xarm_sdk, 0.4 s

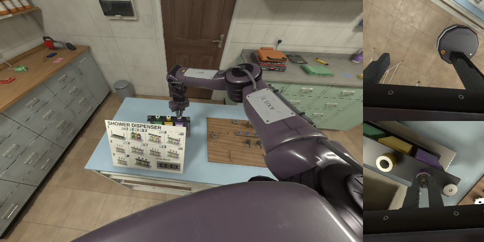R 612 -159 170, 0 0 -100, 17 -99 0, 13. L 326 484 457, 0 0 -100, 0 -100 0, 110. Base. Head -17 52. Camera 128 -21 753, 59 -19 -79, -30 -95 0
right.set_servo_cartesian([612.1, -159.0, 169.5, -179.8, 0.1, 9.8])
right.set_gripper_position(99)
left.set_servo_cartesian([325.8, 484.2, 457.2, 179.9, 0.1, 0.0])
left.set_gripper_position(850)
base.move(0.0, 0.0, 0.0)
head.move(-17.4, 51.9)

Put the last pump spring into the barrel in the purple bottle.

right.set_servo_cartesian([612.5, -159.1, 163.2, -179.8, 0.0, 9.8])
right.set_gripper_position(0)
left.set_servo_cartesian([325.9, 484.5, 457.1, 179.9, 0.1, 0.0])
base.move(-0.1, 0.0, 0.0)
head.move(-17.3, 51.9)
